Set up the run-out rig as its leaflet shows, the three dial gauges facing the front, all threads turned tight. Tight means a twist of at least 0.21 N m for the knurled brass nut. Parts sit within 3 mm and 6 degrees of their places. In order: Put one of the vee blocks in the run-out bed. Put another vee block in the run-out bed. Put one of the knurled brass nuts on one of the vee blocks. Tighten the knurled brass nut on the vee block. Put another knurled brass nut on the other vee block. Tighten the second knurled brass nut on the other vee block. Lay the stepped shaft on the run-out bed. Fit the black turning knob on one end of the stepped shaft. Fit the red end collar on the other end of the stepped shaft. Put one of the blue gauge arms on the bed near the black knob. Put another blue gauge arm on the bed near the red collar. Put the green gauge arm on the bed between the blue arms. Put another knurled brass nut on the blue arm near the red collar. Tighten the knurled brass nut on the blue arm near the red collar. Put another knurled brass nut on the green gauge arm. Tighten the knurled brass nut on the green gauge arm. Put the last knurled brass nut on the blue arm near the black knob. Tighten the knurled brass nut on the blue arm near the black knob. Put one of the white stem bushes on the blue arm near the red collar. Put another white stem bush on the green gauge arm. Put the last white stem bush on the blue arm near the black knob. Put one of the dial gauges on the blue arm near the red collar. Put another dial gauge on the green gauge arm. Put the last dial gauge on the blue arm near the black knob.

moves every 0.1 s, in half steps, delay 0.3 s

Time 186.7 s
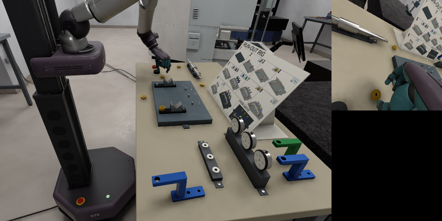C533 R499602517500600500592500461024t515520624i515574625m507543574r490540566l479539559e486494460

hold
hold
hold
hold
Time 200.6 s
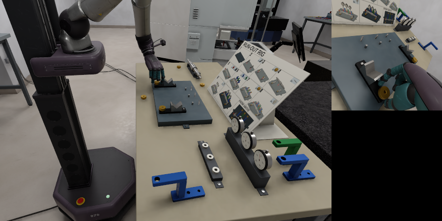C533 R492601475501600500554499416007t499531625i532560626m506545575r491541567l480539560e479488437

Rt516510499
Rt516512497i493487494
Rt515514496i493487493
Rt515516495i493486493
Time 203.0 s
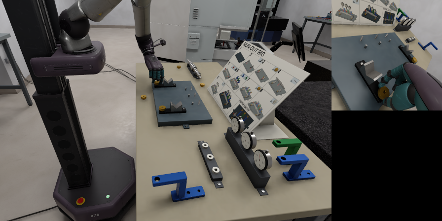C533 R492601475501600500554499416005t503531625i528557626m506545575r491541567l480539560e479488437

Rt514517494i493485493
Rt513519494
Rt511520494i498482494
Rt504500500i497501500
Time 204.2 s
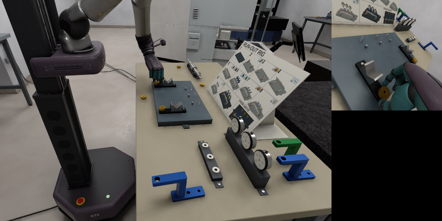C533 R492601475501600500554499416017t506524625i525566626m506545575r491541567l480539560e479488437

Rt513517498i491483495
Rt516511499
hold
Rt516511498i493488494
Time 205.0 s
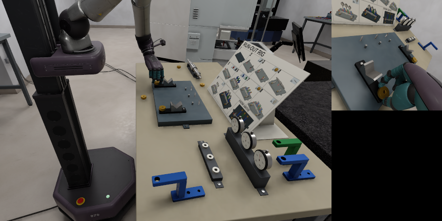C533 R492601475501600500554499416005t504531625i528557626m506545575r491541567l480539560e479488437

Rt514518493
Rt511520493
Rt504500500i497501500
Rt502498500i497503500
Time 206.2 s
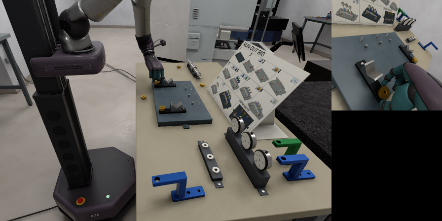C533 R492601475501600500554499416014t503526625i528564626m506545575r491541567l480539560e479488437

Rt514517497i491483494
Rt516511499i492488496
Ri492488495
Rt516511498
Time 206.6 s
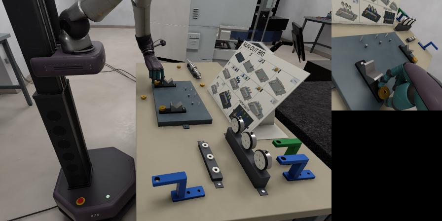C533 R492601475501600500554499416002t501534624i530556625m506545575r491541567l480539560e479488437

Rt515514496i492487493
Rt515515495
Rt515517494i493485493
hold
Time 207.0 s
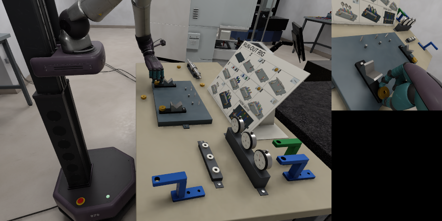C533 R492601475501600500554499416007t504530625i527558626m506545575r491541567l480539560e479488437

Rt512520494i497483494
hold
Rt503499499i496502500
Rt501496499i497505499
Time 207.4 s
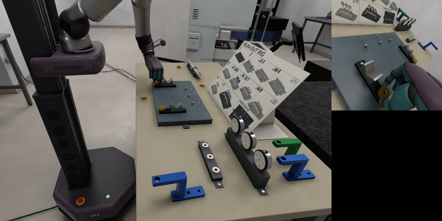C533 R492601475501600500554499416012t513527625i519562626m506545575r491541567l480539560e479488437

Rt500496499i499505499
Rt495498500i505503500
Rt488502500i512499500
Rt484506500i515494500
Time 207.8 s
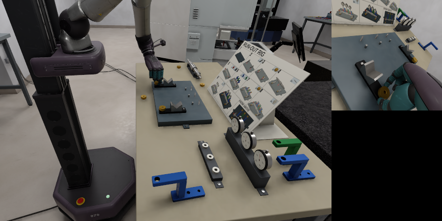C533 R492601475501600500554499416016t516524624i515566625m506545575r491541567l480539560e479488437

Rt486508500i512492500
Rt496510500i504490499
Rt507514499i496486497
Rt514517498i491483495
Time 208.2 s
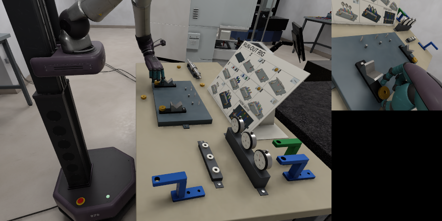C533 R492601475501600500554499416011t500527624i531563625m506545575r491541567l480539560e479488437

Rt516511499i492487496
Ri492488495
Rt516511498i492488494
Rt515513497
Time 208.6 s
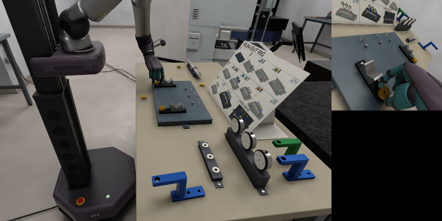C533 R492601475501600500554499416002t501533624i530556625m506545575r491541567l480539560e479488437

Rt515515495i492487493
Rt515516494
Rt515517494i494485493
Rt512519494i496483494
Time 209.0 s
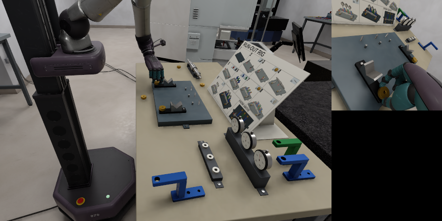C533 R492601475501600500554499416007t505530625i526559625m506545575r491541567l480539560e479488437

Rt510520494
Rt503500499i496501500
Rt502497500i499503500
Rt501496500i499505500
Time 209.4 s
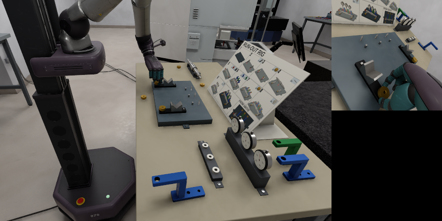C533 R492601475501600500554499416012t514527625i517563626m506545575r491541567l480539560e479488437

Rt498497500i503503500
Rt490500500i509501500
Rt484505500i514496500
Rt484508500i514492500
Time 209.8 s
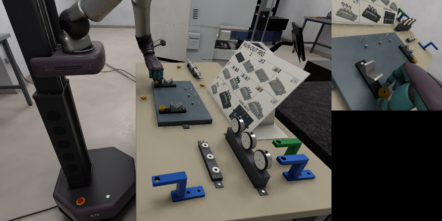C533 R492601475501600500554499416018t516523625i516567626m506545575r491541567l480539560e479488437

Rt492509499i508491499
Rt503512499i499488498
Rt512516498i492484495
Rt514516497i490484494
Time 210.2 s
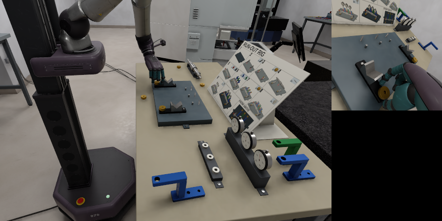C533 R492601475501600500554499416011t499528625i531562626m506545575r491541567l480539560e479488437

Rt516511499i492488495
hold
Rt516512497i493487494
Rt515514496
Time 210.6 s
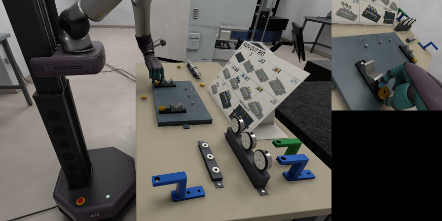C533 R492601475501600500554499416002t501533624i529557625m506545575r491541567l480539560e479488437

Rt515515495i493486493
Rt514517494i494485493
Rt513518494i494484493
Rt512520493
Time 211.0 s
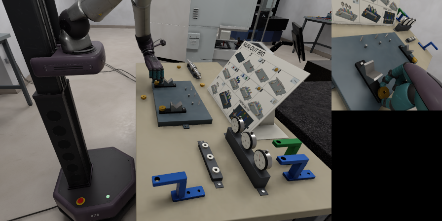C533 R492601475501600500554499416009t506529625i525560626m506545575r491541567l480539560e479488437

hold
Rt502499499i498502500
Rt500496500i499505500
Rt498496500i501505500
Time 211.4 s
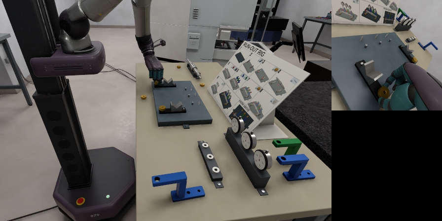C533 R492601475501600500554499416012t516527625i516563625m506545575r491541567l480539560e479488437

Rt493498500i507502500
Rt487502500i513498500
Rt484507500i515493500
Rt488509500i510492500
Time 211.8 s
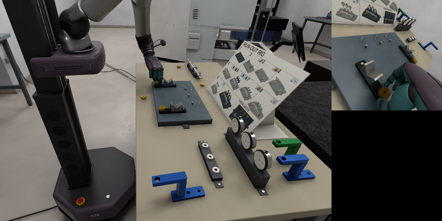C533 R492601475501600500554499416018t516523625i516567625m506545575r491541567l480539560e479488437

Rt498511500i502490499
Rt508515499i494486497
Rt514517497i491483494
Rt516511498i492487495
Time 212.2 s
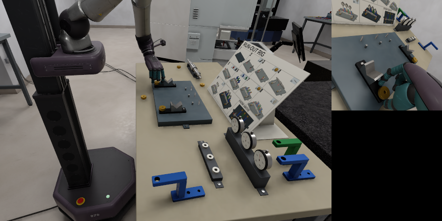C533 R492601475501600500554499416008t499530625i532561626m506545575r491541567l480539560e479488437

hold
Rt516511498
Rt515513497i493487494
Rt515515495i492487493
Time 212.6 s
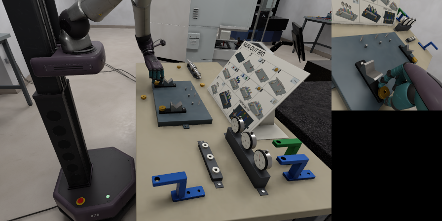C533 R492601475501600500554499416005t503532625i528557626m506545575r491541567l480539560e479488437

Rt515516495i492486493
Rt514518494
Ri497483493
Rt510520493
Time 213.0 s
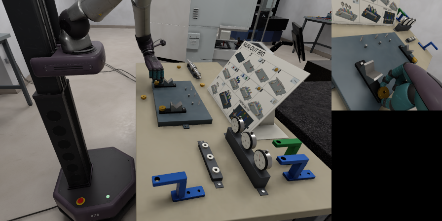C533 R492601475501600500554499416010t507528625i523561626m506545575r491541567l480539560e479488437

Rt504500499i497501500
Rt502497499i498504500
Rt501496500i499505500
Rt496497500i504503500
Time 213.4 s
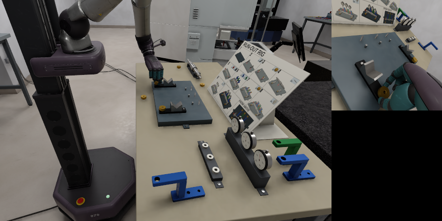C533 R492601475501600500554499416012t515527625i516563626m506545575r491541567l480539560e479488437

Rt489500500i511500500
Rt484505500i515495500
Rt485509500i513492500
Rt494510500i506491499
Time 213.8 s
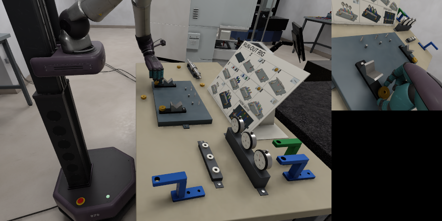C533 R492601475501600500554499416019t514523624i517568626m506545575r491541567l480539560e479488437

Rt505513499i497487497
Rt513516498i491484495
Rt516511499
hold
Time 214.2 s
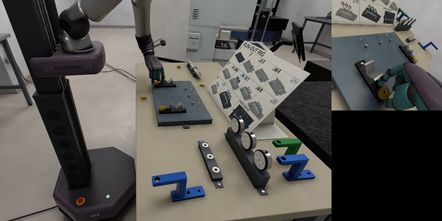C533 R492601475501600500554499416005t499532625i532559625m506545575r491541567l480539560e479488437

Rt516511498i493487495
Rt514513497i492487494
Rt515514495i492486493
Rt515516495i493486493
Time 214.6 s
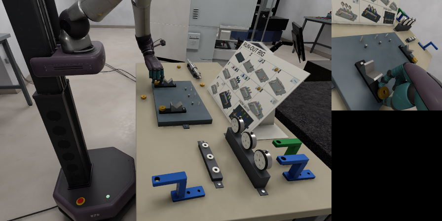C533 R492601475501600500554499416005t503531625i529557626m506545575r491541567l480539560e479488437

Rt514518494i494485493
Rt513519494
hold
Rt504500499i496501500
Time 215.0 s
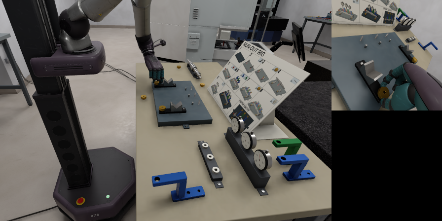C533 R492601475501600500554499416011t510527625i522562626m506545575r491541567l480539560e479488437

Rt502498499i497503500
Rt502496500i498505500
Rt499497500i502503500
Rt492499500i508501500
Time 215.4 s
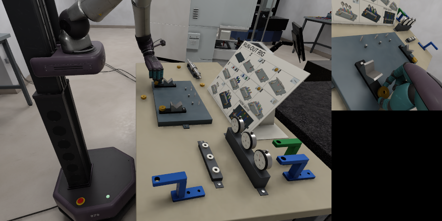C533 R492601475501600500554499416015t515525624i515565626m506545575r491541567l480539560e479488437

Rt485504500i513497500
Rt484508500i515493500
Rt490509500i509492500
Rt501511499i501489498
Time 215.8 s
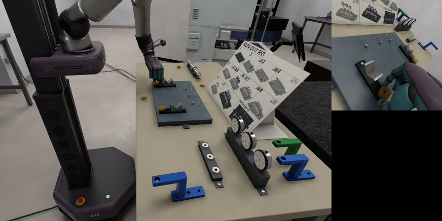C533 R492601475501600500554499416018t511523625i520567626m506545575r491541567l480539560e479488437

Rt510515498i492485495
Rt514517497i490483493
Rt515511499i492487495
Rt516510498i493488495
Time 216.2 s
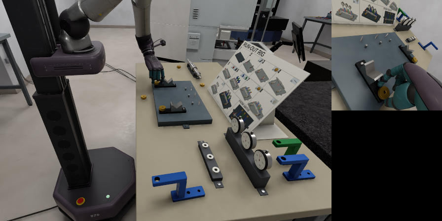C533 R492601475501600500554500416003t500533624i531557625m506545575r491541567l480539560e479488437

Rt516511498
Rt516514496i493487494
R501504504t515516495i493486493
Rt514517494i493485493
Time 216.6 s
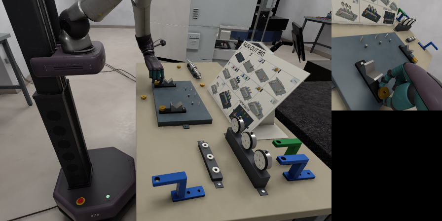C533 R492601475501600500554499416007t504530625i527558626m506545575r491541567l480539560e479488437

Rt513518494i494484493
Rt512519494
Ri499482494
Rt502499499i498501500
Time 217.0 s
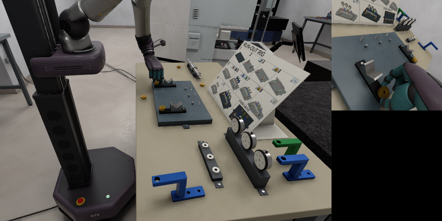C533 R492601475501600500554499416011t510528625i521562626m506545575r491541567l480539560e479488437

Rt501496499i499504500
Rt499495500i499504500
Rt495497500i505503500
Rt488501500i512499500
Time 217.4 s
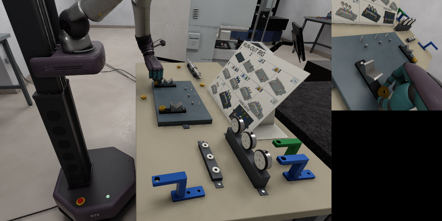C533 R492601475501600500554499416015t516525624i515565626m506545575r491541567l480539560e479488438

Rt484507500i516494500
Rt486509500i512492500
Rt496511500i504490499
Rt507514499i495486497
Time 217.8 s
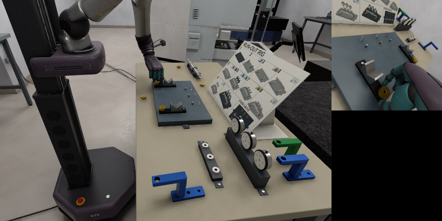C533 R492602475501600500554499416018t508523624i524567626m506545575r491541567l480539560e479488438

Rt513516497i490483494
Rt516511499i492487495
hold
Rt516511498i493487494
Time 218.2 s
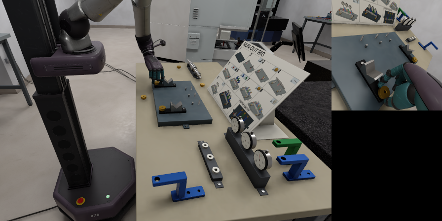C533 R492602475501600500554499416002t501534625i530556625m506545575r491541567l480539560e479488438

R503502503t515513497i492487494
Rt515514495i491486493
Rt515516495i492485493
Rt514517494i494484493
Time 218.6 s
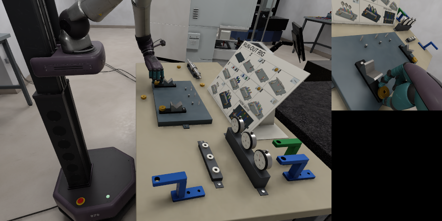C533 R492601475501600500554499416006t505530625i528559626m506545575r491541567l480539560e479488437

Rt512519493i496483493
Rt510520493
Rt503500499i497501499
Rt500497500i499503500
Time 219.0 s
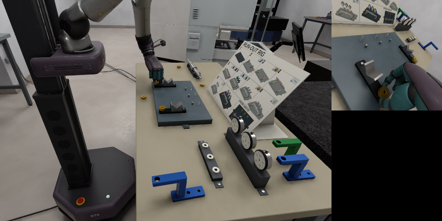C533 R492602475501600500554499416012t514527625i518563626m506545575r491541567l480539560e479488437

Rt500496500i500505500
Rt497497500i503503500
Rt490500500i509500500
Rt484504500i514496500
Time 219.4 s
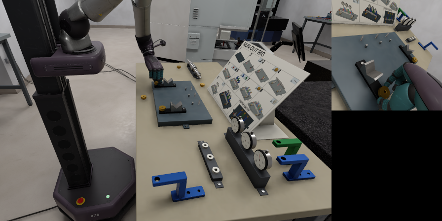C533 R492602475501600500554499416015t516525624i515566626m506545575r491541567l480539560e479488438

Rt484508500i514492500
Rt492509500i508491500
Rt503512499i499488498
Rt512516498i492484495
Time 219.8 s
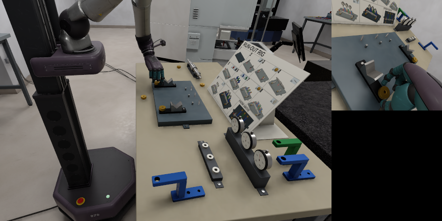C533 R492602475501600500554499416013t501526625i529564626m506545575r491541567l480539560e479488437

Rt514516497i490484494
Rt515510499i492488495
Rt516510499
Rt515512497i493487494
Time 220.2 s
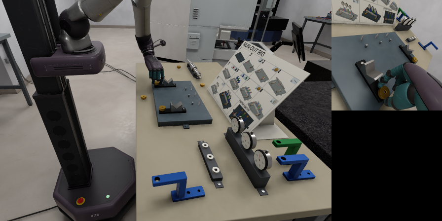C533 R492602475501600500554499416002t501534624i530556625m506545575r491541567l480539560e479488437

Rt515514496i493486493
Rt515515495i493486493
Rt514517494i494485493
Rt513518494i495484493
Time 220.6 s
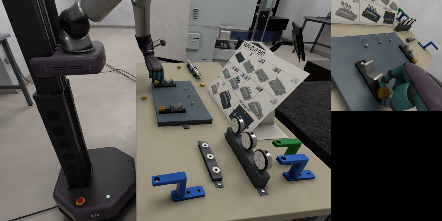C533 R492601475501600500554499416007t505530625i526559626m506545575r491541567l480539560e479488437

Ri496483493
Rt509520494
Rt502498499i497502500
Rt501496499i500505500
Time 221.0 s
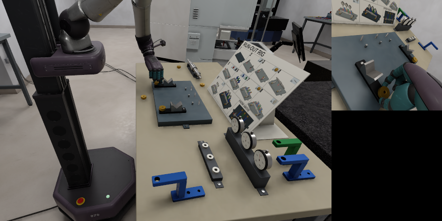C533 R492602475501600500554499416012t514527625i517563626m506545575r491541567l480539560e479488437

Rt499496499i501504500
Rt493498500i507502500
Rt486502500i512498500
Rt483507500i515493500
